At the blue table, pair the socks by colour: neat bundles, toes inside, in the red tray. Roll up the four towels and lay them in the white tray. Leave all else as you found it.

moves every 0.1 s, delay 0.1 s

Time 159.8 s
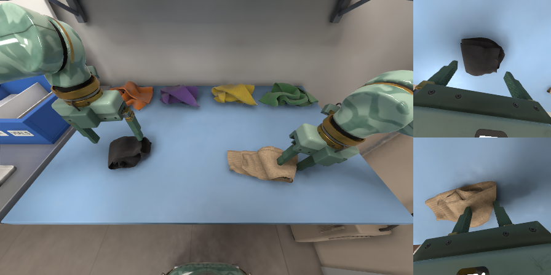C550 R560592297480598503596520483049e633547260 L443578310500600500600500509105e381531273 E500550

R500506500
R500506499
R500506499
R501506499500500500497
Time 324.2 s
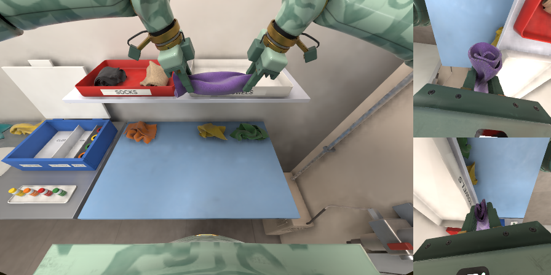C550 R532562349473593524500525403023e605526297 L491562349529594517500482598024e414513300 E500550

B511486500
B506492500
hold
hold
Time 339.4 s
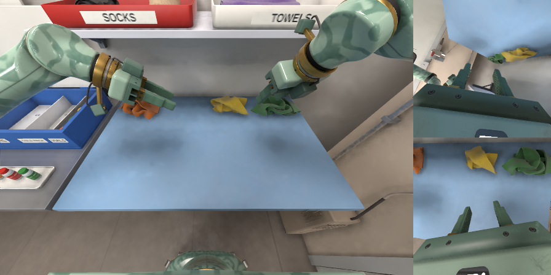C550 R546564335484587546595501531050e620522278 L480560328580558514472515595051e382549277 E500550

R500512499e502519505 L500512499e499522506
R500507498501500500500e502513504 L500507498501500500500e500516505
Le500508502
hold
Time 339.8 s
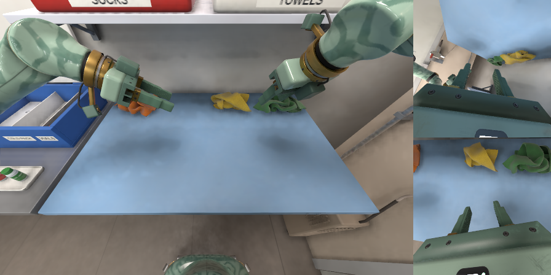C550 R547561331485587547595500531050e621522276 L480557324580557515472514595051e382551276 E500550

R500499499
hold
hold
R500503501 L498497498492491492500
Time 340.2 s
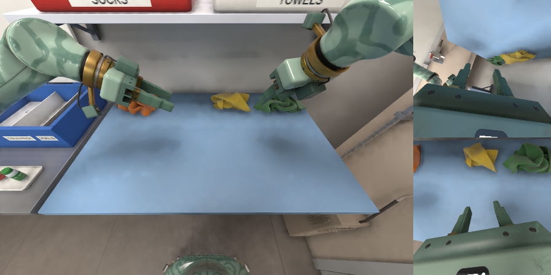C550 R547561331484587547595501531050e621523277 L480558324580557515472514595051e382552276 E500550

R501507503 L496493497484482482500
R501512506 L494491497478477475500
R502516509 L493490497474477470500
R503521512 L493489497471479467500
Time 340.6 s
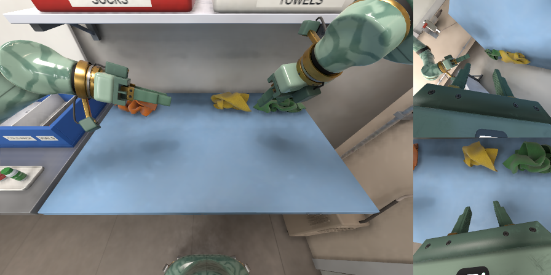C550 R547565333484587547595501531050e621524277 L478555323588539525458545578051e377556269 E500550

R504524515 L493489497470481465500
R505526518 L493490497471485465500
R505528520 L494491497472489467500
R504529522 L496494499466493472500
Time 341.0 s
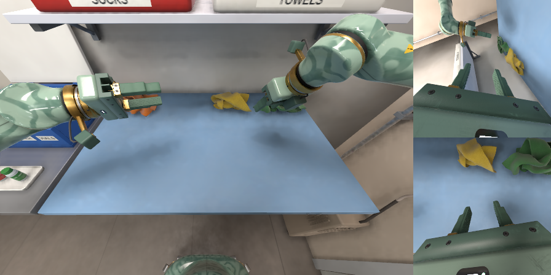C550 R548574338484587547595501531050e621529279 L476551322592511537472585544051e372561256 E500550

R504528523 L499498500459497477500
R504527525 L500499500455500479500
R504525526 L500499499454500479500
R504522527 L500500499454500479500
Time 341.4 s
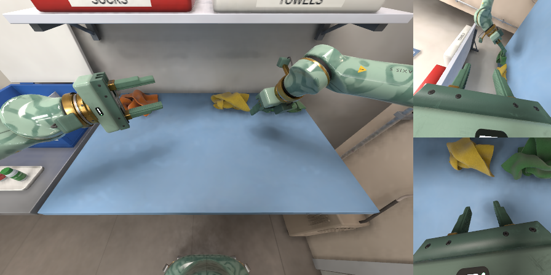C550 R550586348484587546595501531050e618535283 L475549321591500541505599488051e370561253 E500550

R504520527 L500500499455501479500
R503517527 L500500500455501480500
R502514527 L500499500454500480500
R502510526 L500499499454500480500
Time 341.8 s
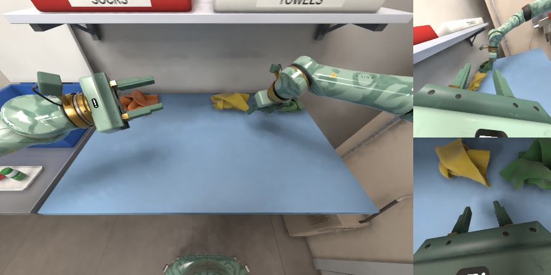C550 R552596362484587546595501531050e614540287 L475550322591500542534557425051e370557253 E500550

R501507525 L500499499455501480500
R501505523 L501500500455501479500
R501504521 L501500500454500479500
R500502517 L500499499454500480500
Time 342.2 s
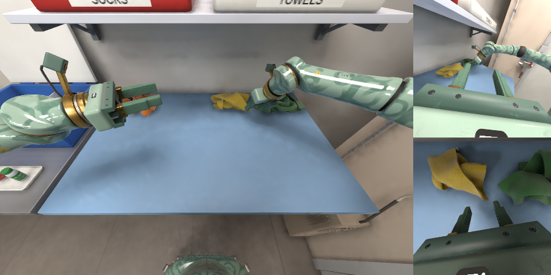C550 R552599371484587546595501531050e608543292 L475550322591500542542496409051e369553253 E500550

R500501513 L500499498455501480500
R500500510 L500500499455501480500
R500500506 L500500500457500481500
R501499503500500500500 L500499500473500488500
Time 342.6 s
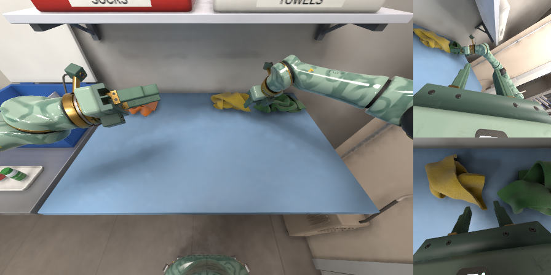C550 R552600377484587546595501531050e604544294 L475550321591500542530429436051e369549253 E500550

hold
hold
hold
R499510499 L500499499500500500500
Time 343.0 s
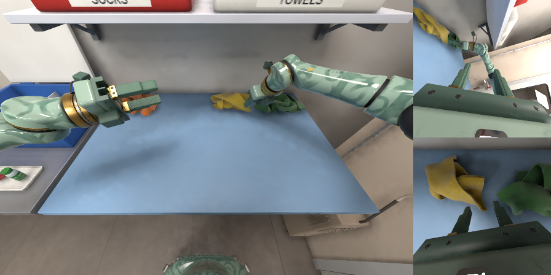C550 R553600378484587546595501531050e604544295 L475550322591500542521413455051e369548253 E500550

R498519499501500500500
R498520501
R498514503
R498511505
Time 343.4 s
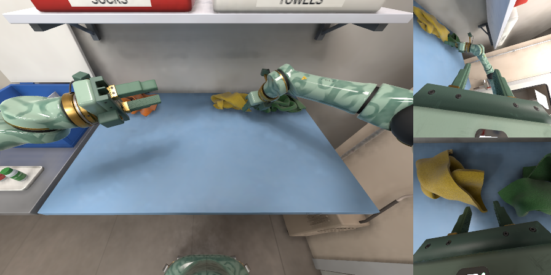C550 R552607378484587547595501531050e603547295 L475549322591500542521413455051e369548253 E500550

R498510505 L500500499
R499506503
hold
hold
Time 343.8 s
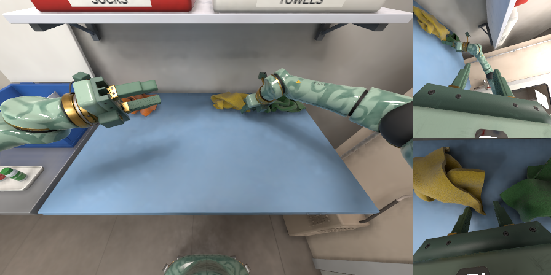C550 R551611380484587547595501531050e600550296 L475550322591500542521413455051e369548253 E500550

R500499499500500500486
hold
hold
hold
R500499500500500500489
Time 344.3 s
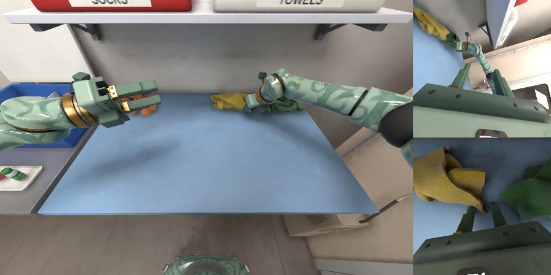C550 R551611380484587547595501531036e600550296 L475550322591500542521413455051e369548253 E500550

hold
hold
R500500499500500500490
hold
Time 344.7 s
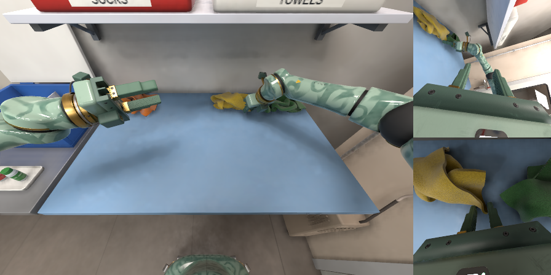C550 R551611380484587547595501531015e600550296 L475550322591500542521413455051e369548253 E500550

R500500499500500500492
R500499500500500500493
R500499500500500500495
hold
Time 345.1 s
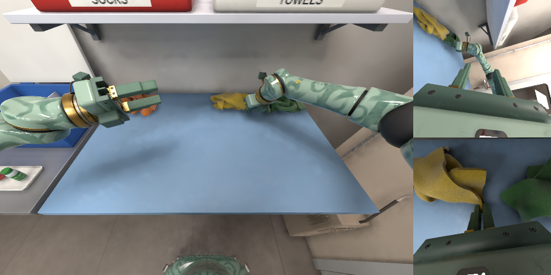C550 R551611380484587547595501531006e600550296 L475550322591500542521413455051e369548253 E500550

hold
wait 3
R500494489
R498488478
R492486470499502500500
